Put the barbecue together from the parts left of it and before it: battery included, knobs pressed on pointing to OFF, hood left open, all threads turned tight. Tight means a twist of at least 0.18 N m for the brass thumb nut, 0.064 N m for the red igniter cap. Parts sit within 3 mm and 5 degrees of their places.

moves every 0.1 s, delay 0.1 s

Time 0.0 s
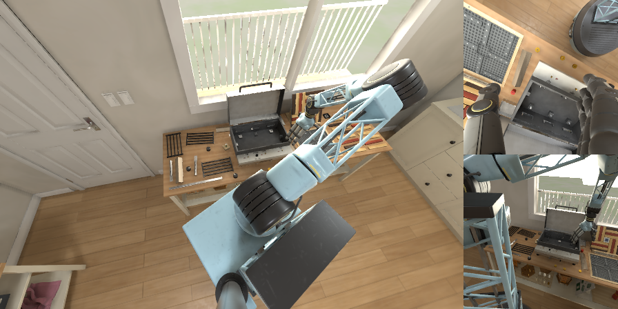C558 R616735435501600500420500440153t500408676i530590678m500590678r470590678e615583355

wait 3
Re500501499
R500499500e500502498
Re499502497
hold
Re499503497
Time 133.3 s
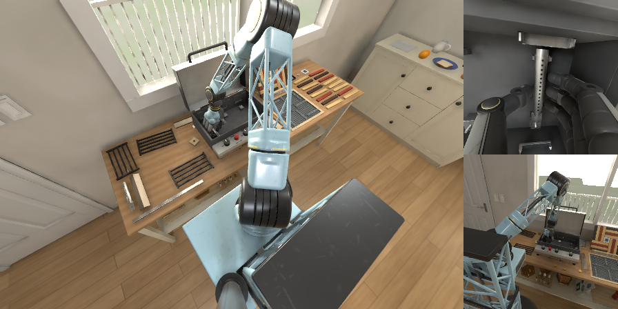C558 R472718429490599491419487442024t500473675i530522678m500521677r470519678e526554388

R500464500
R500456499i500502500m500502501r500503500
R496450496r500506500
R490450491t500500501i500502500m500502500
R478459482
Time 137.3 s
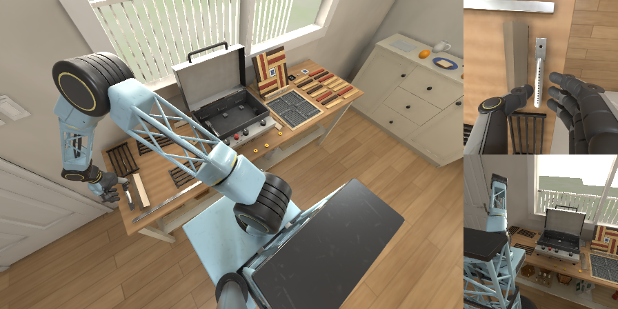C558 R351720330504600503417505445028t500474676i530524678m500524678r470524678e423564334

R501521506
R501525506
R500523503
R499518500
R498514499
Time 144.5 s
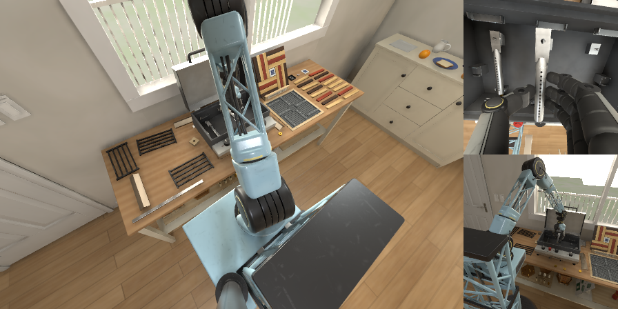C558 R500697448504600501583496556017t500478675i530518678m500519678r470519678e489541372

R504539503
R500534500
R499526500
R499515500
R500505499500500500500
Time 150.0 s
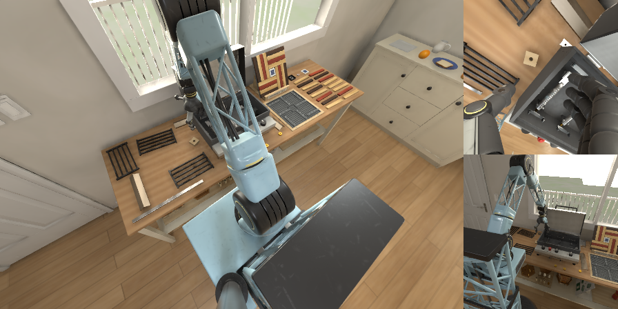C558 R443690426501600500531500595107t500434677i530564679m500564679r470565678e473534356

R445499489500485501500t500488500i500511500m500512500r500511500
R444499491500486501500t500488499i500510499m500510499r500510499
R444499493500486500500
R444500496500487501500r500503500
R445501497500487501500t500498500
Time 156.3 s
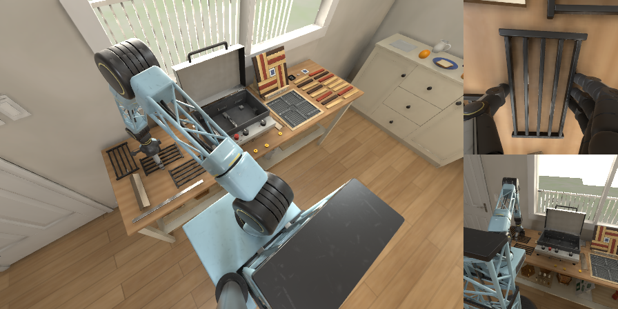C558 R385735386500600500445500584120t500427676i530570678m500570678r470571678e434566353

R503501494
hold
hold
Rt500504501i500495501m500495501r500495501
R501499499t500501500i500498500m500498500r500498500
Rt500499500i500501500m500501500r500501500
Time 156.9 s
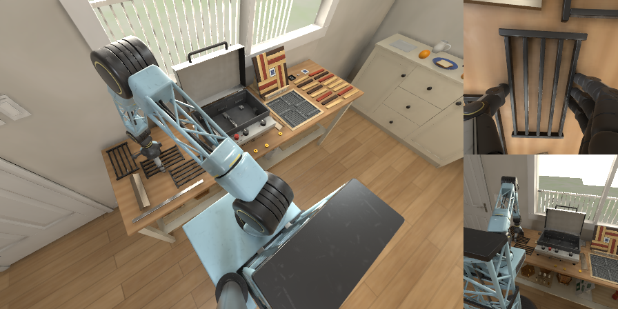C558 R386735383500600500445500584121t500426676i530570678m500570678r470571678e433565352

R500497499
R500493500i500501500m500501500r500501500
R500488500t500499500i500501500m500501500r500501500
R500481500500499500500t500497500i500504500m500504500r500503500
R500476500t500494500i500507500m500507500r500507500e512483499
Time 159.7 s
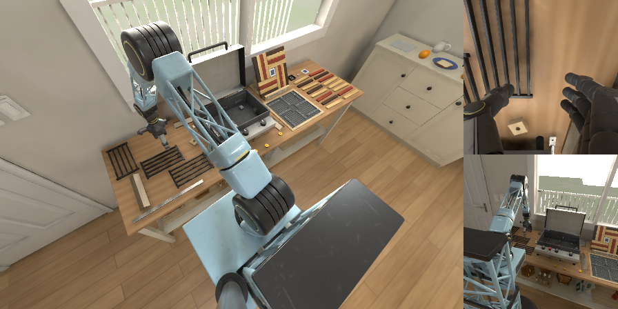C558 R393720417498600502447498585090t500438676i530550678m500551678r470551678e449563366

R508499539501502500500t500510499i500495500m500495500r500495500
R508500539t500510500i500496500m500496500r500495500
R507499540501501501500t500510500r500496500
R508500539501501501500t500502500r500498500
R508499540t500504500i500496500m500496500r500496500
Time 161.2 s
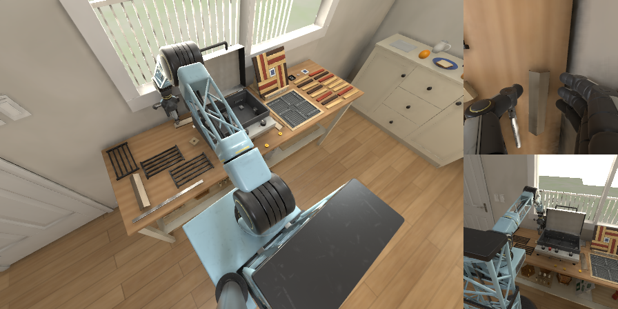C558 R402720462497600504451495587068t500453676i530544678m500544678r470544678e458582385

R504524500
R504529501500501500500
R502524501
R501519500
R500515499
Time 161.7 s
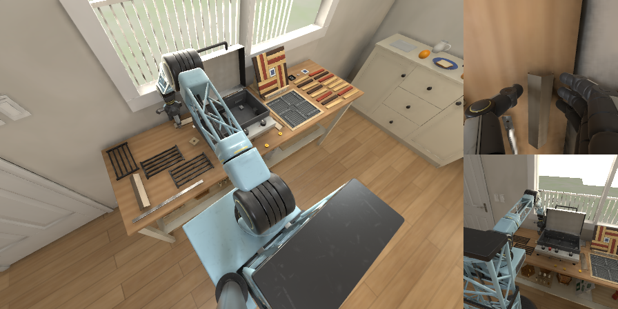C558 R403732462498600504452495588068t500453676i530544678m500544678r470544678e457590387

R500508500
R500502500
R500501500
Rt500502500i500498500m500498500r500498500
Rt500505500i500495500m500495500r500495500
Rt500509500i500492500m500492500r500492500
Rt500511500i500495500m500490500r500495500
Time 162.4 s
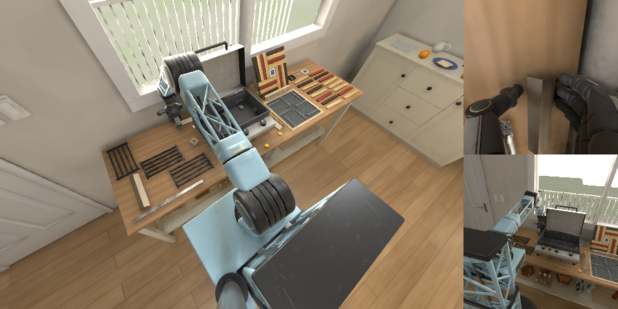C558 R403734462498600504452495588064t500455676i530541678m500541678r470541678e457591387

Rt500505500i500495500m500495500r500495500
Rt500505500i500495500m500496500r500495500
Rt500501500i500499500m500499500r500499500
Rt500504499m500498500
Rt500506499i500500499r500500499
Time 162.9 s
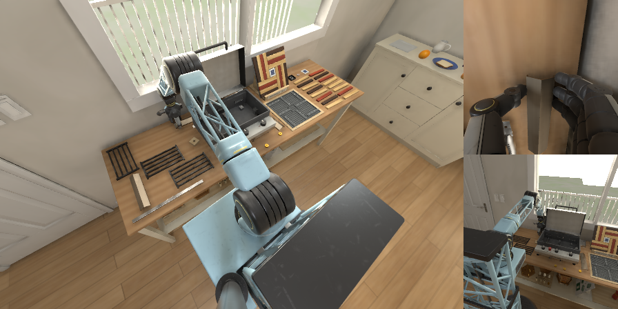C558 R403734462498600504452495588051t500461676i530536678m500535678r470536678e457591387

Ri500498500m500497500r500498500
Rr500498500
Rm500496499
Rt500505499
R498501499
R490501493500499500500r500498499
R481501485500498500500
R475501480500497500500
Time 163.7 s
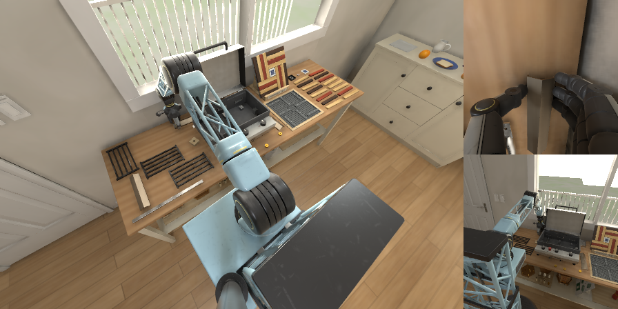C558 R399734459497600505451495587049t500463676i530535678m500534678r470535677e454591386

R473501479
R473500479500498500500
R473500479500497500500
R473501478500497500500
R473501479500497500500i500497499r500499501
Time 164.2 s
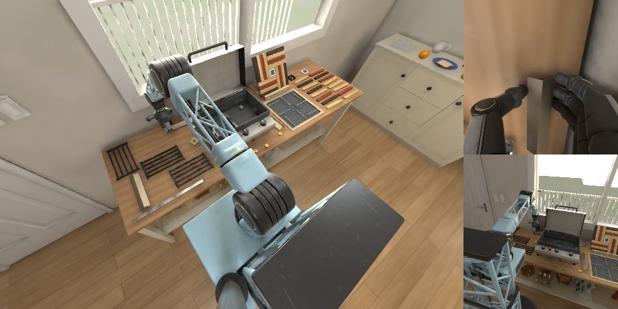C558 R385734449497600505447494585047t500464675i530535678m500534678r470534677e446591380

R474501479m500496500
R473501479499498500500
R474501479499497500500
R474501479500496500500i500499500r500499500
R478501478500494500500
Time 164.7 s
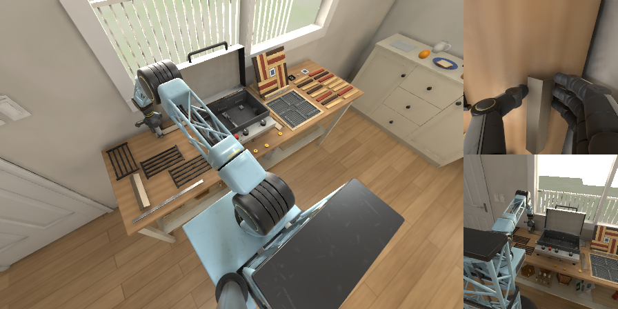C558 R372734439497600505443494582046t500464675i530533677m500533678r470534678e439592374

R482502476500491500500
R489502476500488500500t500504500r500498500
R492501475499486500500
R494501475499485500500i500499500
R494502476500485500500m500496499
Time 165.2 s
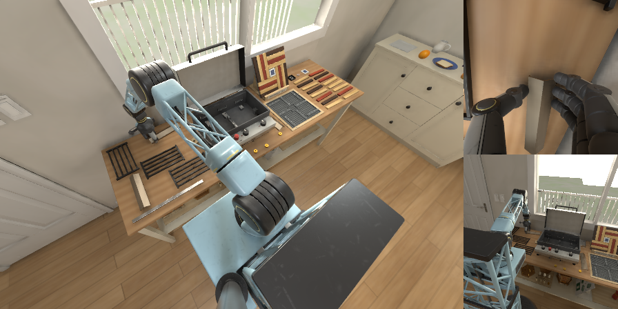C558 R365734426496600504427494568045t500465676i530533678m500533678r470533678e436588370

R494502476500486500500
R494502476499486500500
R494502476499485500500
R495502477500485500500
R494502476500486500500
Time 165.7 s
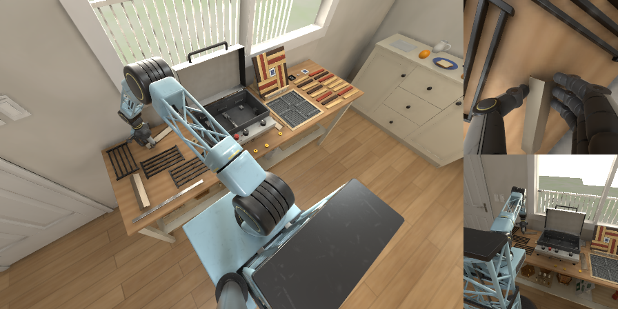C558 R362734415495600503412494547045t500465676i530532678m500533678r470533678e435584367

R494502476499486500500
R494502476499485499500
R495501476500485499500
R495501478500487500500
R496502482499490500500
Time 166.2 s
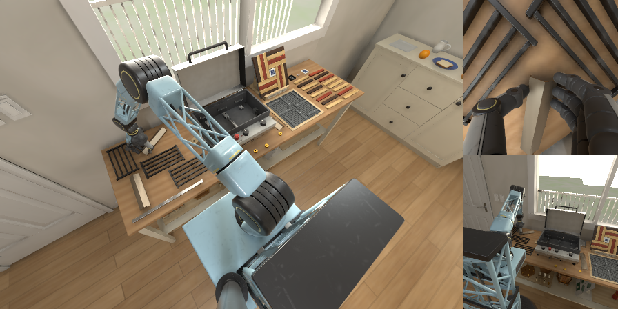C558 R359734403494600502403494524045t500465676i530532677m500533678r470533678e434582365

R498502491499494500500t500504499i500499500m500495499r500499499
hold
Rm500495500r500499500
hold
R500501499t500503500m500497500r500499500
Rt500501500m500499500
R500500499t500499500m500500499r500501500
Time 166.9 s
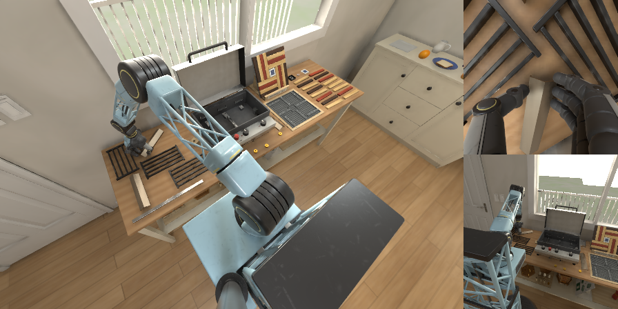C558 R358734400494600501402494519045t500465676i530531677m500533678r470532678e434581365

R500499500i500501500m500501500
R500498500t500499500i500502500m500501500r500502500
R501494501t500499500m500502500r500502500e503497502
R501489501t500496500i500504500m500504500r500504500e505493501
R501481500t500493500i500508500m500507500r500507500e505488499
R500476499t500490500i500510500m500510500r500510500e506484497
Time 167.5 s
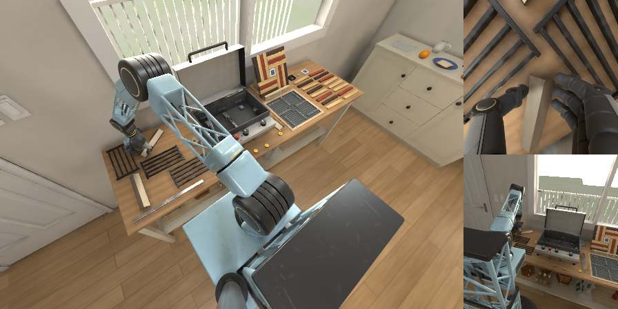C558 R358730400494600501402494519051t500462676i530535678m500536678r470535678e436578365

R499473500i500508500m500507500e507483497
R500477500
R500486501
hold
hold
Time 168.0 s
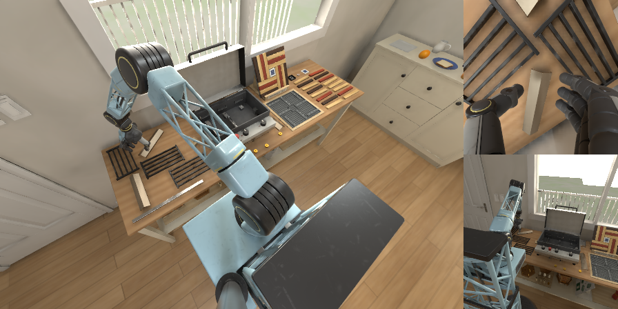C558 R358720400494600501402494519067t500454676i530544678m500544678r470544678e439572364

R500500500
Rt500499500i500502501r500501501
Rt500493502i500513502m500507502r500513502
Rt500478505i500537501m500522504r500537501
Rt500464502i500555494m500536502r500555494
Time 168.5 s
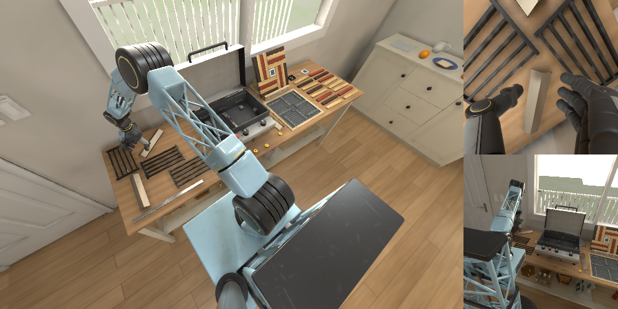C558 R358720400494600501402494519075t500450677i530552679m500548679r470552680e439572364

Rt500462498i500556484m500535499r500556484
Rt500474496i500538482m500525496r500537483
Ri500518489r500519488
Rt500494498i500512491r500513490
Ri500508494
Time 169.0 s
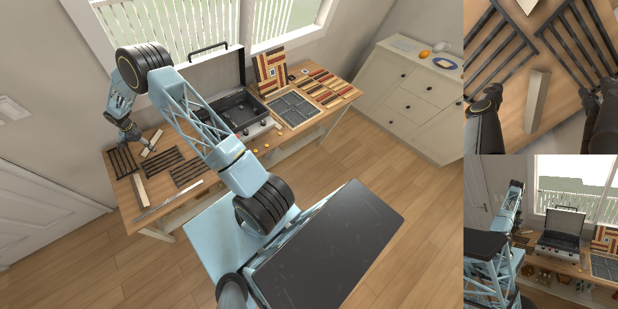C558 R358720400494600501402494519153t500411677i530616663m500589678r470616663e439572364

R502500501501500499500t500500499i500507494m500498500r500507495
R509499506503503498500t500504500i500504497m500494500
R517498513505507497500t500508500m500491500
R527498520508512496500t500510500m500490500
R535498526510515495500t500510500m500490500
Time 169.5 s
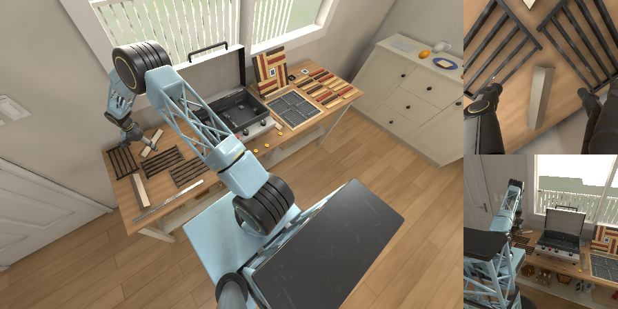C558 R363719404498600506403496525144t500415676i530625656m500582678r470625657e437569360

R539498529511516494500t500509500m500490500
R541497531512517493500t500507500m500490500
R542498531512517492500t500506499m500490500
R541498531512517491500t500506499m500489500
R541499532512518491500t500507499m500489500
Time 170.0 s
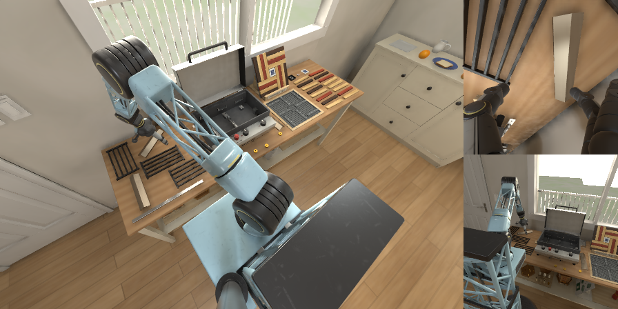C558 R385718420513596524415498553116t500427676i530625657m500566678r470625657e431566350

R541500532511518490500t500508500m500489500
R541501533510518489500t500508500m500489500
R541501533510518488500t500509500m500489500
R541504533509517488500t500509500m500488500
R540509532509517488500t500509500m500488500e489536510
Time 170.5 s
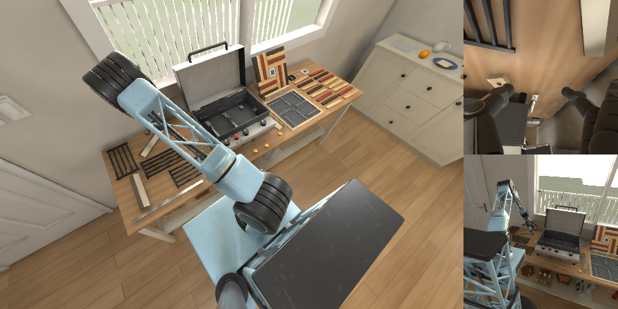C558 R407717437539586532437500578088t500438676i530625657m500549678r470625657e423577348

R537519529507515489500t500509500m500488500e490544515
R530528525506512491500t500509500m500488500e491548516
R521529517504509493500t500509500m500489500
R513523510503505496500t500510500m500495500
R507513505501502498500t500511500m500496500
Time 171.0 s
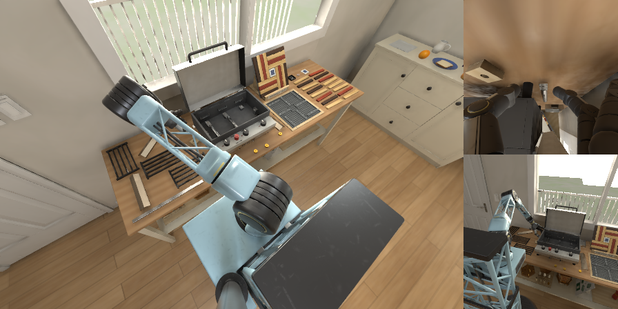C558 R423728449560575529457500590058t500450676i530625657m500531678r470625657e420598355

Rt500512500
Rt500512500
Rt500504500m500498500
Rt500503499i500499501m500494498r500498501
Rt500502500i500499500m500500499r500499500
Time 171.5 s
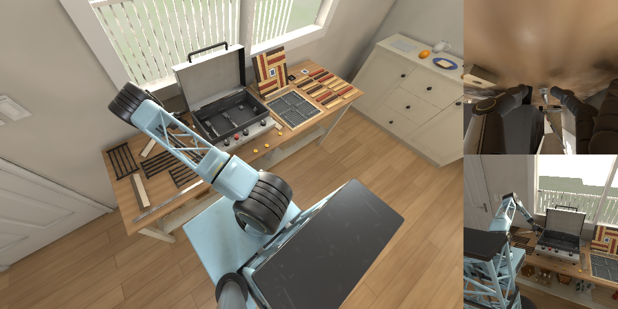C558 R424730450560574528457500590042t500463676i530625657m500528678r470625657e420600356

R504502503t500505500m500501500r500501499
R509505507t500505500i500501499m500503501
R511506509t500502499i500503497m500498500r500500501
R510504509t500501500m500501501r500500501
R509502507t500501500i500505496m500501500
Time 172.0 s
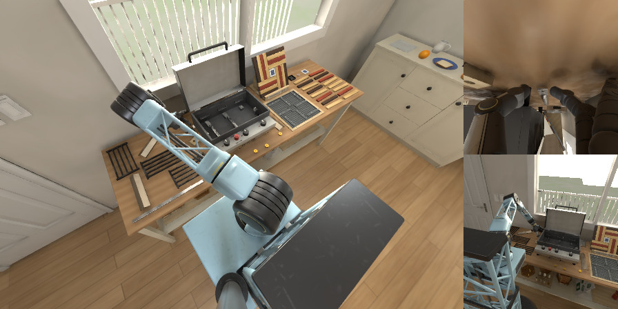C558 R427732453560574528457500590036t500468676i530621661m500527678r470625657e421601358

R509502506i500503497
R508502505t500501500i500504496
R506503504i500502498
hold
R501501501
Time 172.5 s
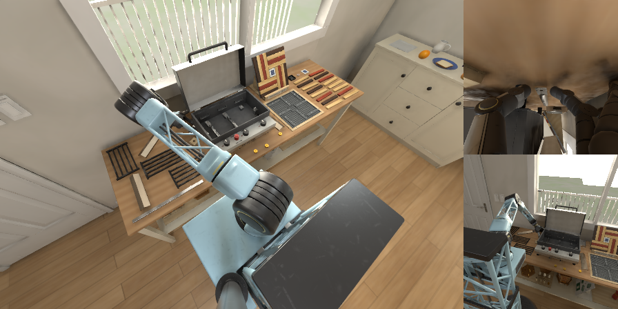C558 R431734456560574528457500590037t500469676i530625657m500529678r470624658e423602360

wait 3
R501500500t500501500m500499500
Rt500505500m500495500
R501500501t500508500m500492500
Rt500510500m500490500
Rt500502500i500499501m500497500
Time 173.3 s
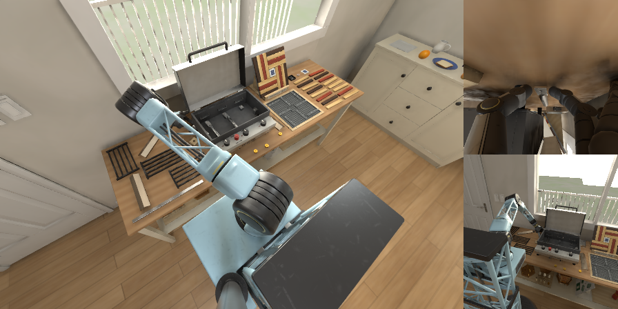C558 R432734456560574529457500590026t500474676i530625657m500523678r470624658e423602360

Rt500505499i500495504m500493498r500499501
Rt500508497i500493506m500487495r500495504
Rt500510496i500493506m500485494r500491507
Rt500511496i500492506m500485494r500492507
Rt500510497i500492506m500486495r500492506
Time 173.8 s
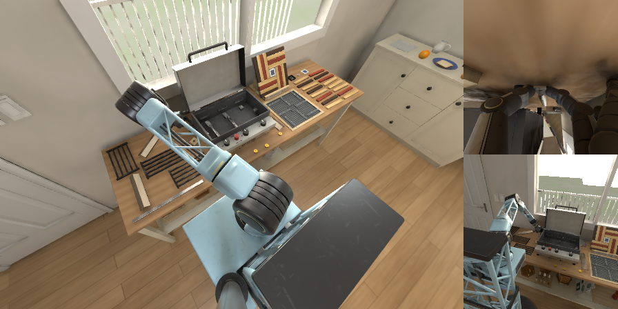C558 R431734456560575529457499590018t500478675i530620661m500519677r470616664e423602360

Ri500492506r500492505
R501501499i500492506m500486495r500492505
Rt500505499i500492506m500494499r500492505
R500502499t500505499i500492506r500492505
R496502496m500494498
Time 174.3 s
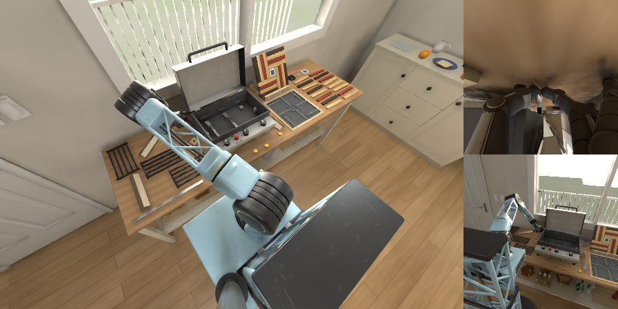C558 R431733456560575529457499590004t500483674i530616664m500510675r470604672e423601360

R491502492t500506498i500492505m500492497
R487501490t500506498i500492505
R485501489498500501500i500492505m500493498r500499500
R482502487497499503500t500504499i500492505m500495499r500499500
R478501484495499506500t500503500i500492505m500497500r500498501
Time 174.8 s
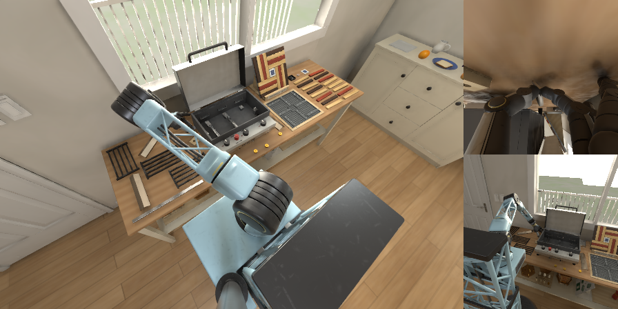C558 R425733452558576529458498591002t500485674i530609668m500510676r470600674e421600357

R475501481494499508500t500501500i500492505m500499500r500497501
R476501481494500508500t500500501i500492504m500501500r500499500
R475500481494500509500t500499500i500497502m500501500r500505497
R475500481494500509500i500503498r500510495
R477500481494499510500t500499501i500507496m500500501r500512493
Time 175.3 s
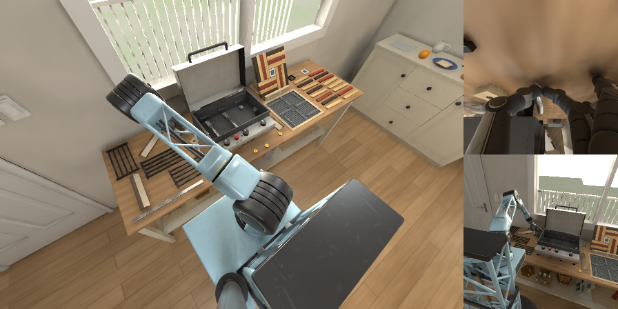C558 R412733442545586523457499590005t500484675i530604672m500512676r470603673e423592357

R479500481494500510500i500509494r500510494
R482499482494500511500i500508494m500500501r500509494
R483499481494500512500i500507495r500507495
R485499481494500512500i500506496r500506496
R486499481494500511500i500505497m500500499r500505496
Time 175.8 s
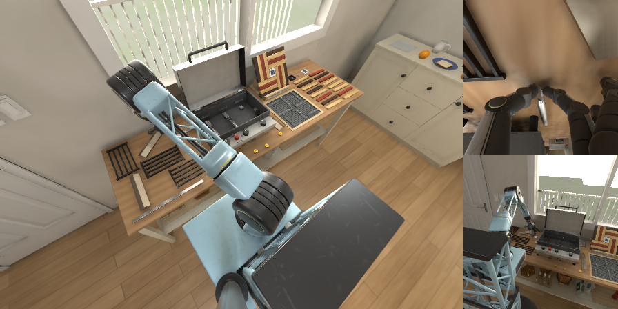C558 R401733432527595514457499590008t500483676i530616663m500514678r470616664e429582359

R487499484494500510500i500503498
R489499487495500509500i500502498r500502498
R494499493r500502498
hold
Ri500501499r500501499
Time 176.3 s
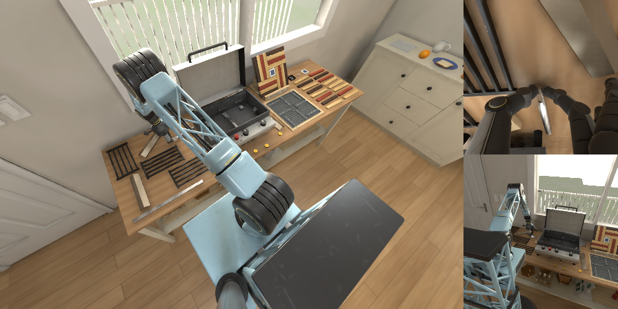C558 R397733426516598508457500590008t500483676i530620661m500514677r470620661e435578363

Ri500501499r500501499
Rm500500501
hold
R500497500i500501500r500501500
R500492501m500499500
R499489504t500499500m500501500
